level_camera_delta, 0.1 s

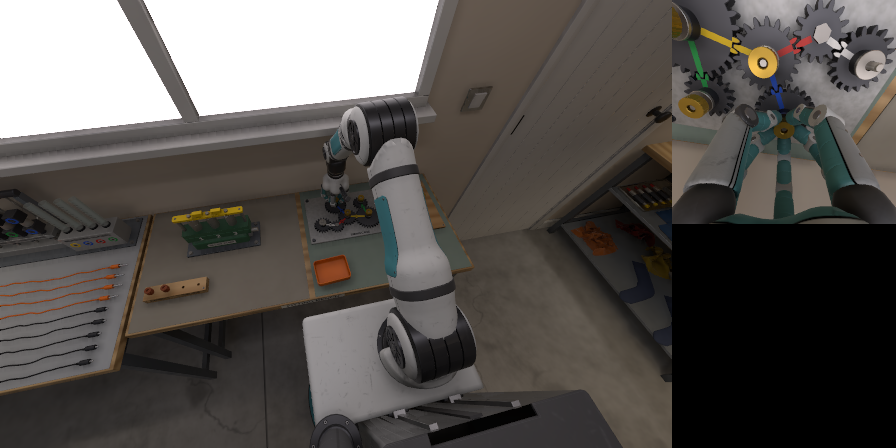R 0 805 660, 0 100 3, -86 -1 51, 20, tips 0 -18 146, 17 -6 146, 11 14 147, -10 14 146, -17 -5 147. Base. Head -12 56. Camera 854, 0 83 56, 100 0 0

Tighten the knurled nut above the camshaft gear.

R499500500500551502485t500513493i485506491m488486490r510486490l519505489 B500500500 E499500
